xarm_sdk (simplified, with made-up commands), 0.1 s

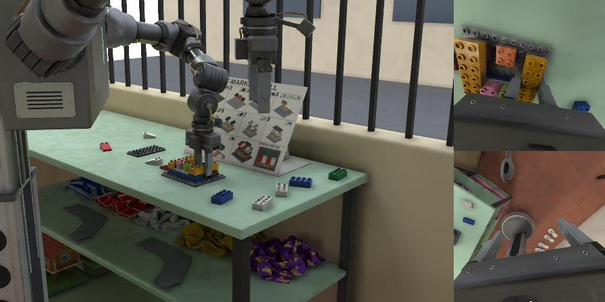R 456 -294 364, 0 0 -100, 0 -100 0, 110. L 382 317 33, 0 0 -100, 64 -77 0, 32. Base. Camera 301 -1313 560, 9 96 -27, 100 -9 0
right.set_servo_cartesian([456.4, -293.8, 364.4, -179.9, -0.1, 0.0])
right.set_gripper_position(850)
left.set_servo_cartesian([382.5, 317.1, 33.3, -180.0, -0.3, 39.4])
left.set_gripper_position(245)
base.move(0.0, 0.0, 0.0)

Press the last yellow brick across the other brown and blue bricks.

right.set_servo_cartesian([459.0, -292.1, 363.6, -180.0, 0.1, 0.0])
left.set_servo_cartesian([381.6, 317.7, 14.2, -180.0, 0.0, 39.3])
left.set_gripper_position(0)
